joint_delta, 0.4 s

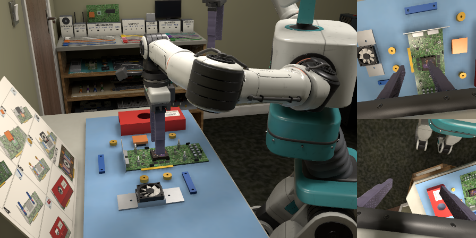R joints 145 38 -106 106 -44 98 -115, 339 -156 1126, 0 0 -100, 0 100 0, 128. L joints 113 55 -105 113 -77 89 84, 414 248 932, 0 1 -100, 46 -89 -1, 62. Torso joints 298. Base. Camera 137 1061 1393, 24 -88 -41, -97 -26 0

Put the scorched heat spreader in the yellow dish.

R500500500500500500500500 L476437507485496473546500 B500500500
